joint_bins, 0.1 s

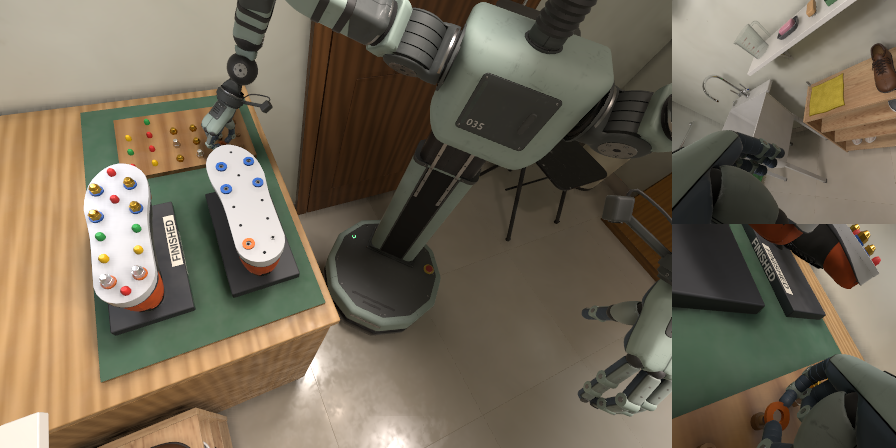R joints 136 56 -70 105 -57 12 -53, 236 -586 50, 0 0 -100, 94 -33 0, 8, tips 14 24 91, 15 52 91, 6 37 55, -8 36 48. L joints 150 21 49 97 55 -18 -17, 546 135 380, 0 0 -100, -100 0 0, 81, tips 13 10 103, 18 -89 104, 3 -89 105, -11 -90 102. Torso joints 811. Base. Camera 750 -158 737, -53 -8 -84, -38 91 15

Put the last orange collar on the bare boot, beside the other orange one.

130 123 123 131 125 127 129 0 128 128 128 128 128 128 128 128 128 128 128 128 128 128 128 128 128 128 128 255 128 128 128 128 128 128 128 128 128 128 128 128 128 128 128 128
